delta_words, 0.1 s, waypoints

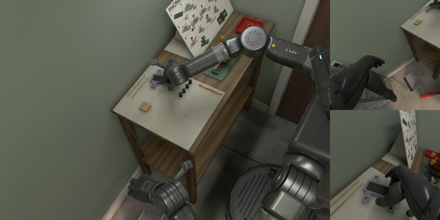R -110 1046 871, -45 87 18, 32 -3 95, 48, tips 15 4 125, 15 90 126, 6 44 75, -10 40 66, -21 39 60. L -139 939 294, 0 100 0, 82 0 -57, 96, tips 15 12 123, 21 -106 124, 4 -106 125, -13 -107 122, -28 -104 102. Base. Camera 1926, -9 84 54, 99 10 0

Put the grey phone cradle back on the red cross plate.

R right 1 up 1 away 1 tipright 1 close 1t500500500i500500500m500500499r500500500l501500500 L right 0 tipaway 0 B500501500
